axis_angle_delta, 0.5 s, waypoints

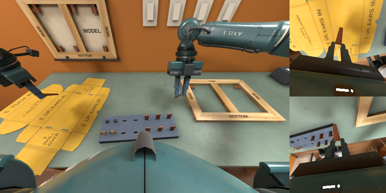R 385 -144 941, -41 -1 -91, 3 -100 0, 19. L 381 428 936, 0 0 -100, -50 -87 0, 19. Base. Head 0 47. Camera 109 0 1216, 68 0 -73, 0 -100 0

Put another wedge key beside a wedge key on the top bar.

right position: 6.0 -19.4 -2.6; rotation: 0.02 -1.00 -0.04 28.5; gripper: 0.0
left position: 0.0 0.0 0.0; rotation: 1.00 -0.07 -0.03 0.1; gripper: 0.0
base: 0.0 0.0 0.0
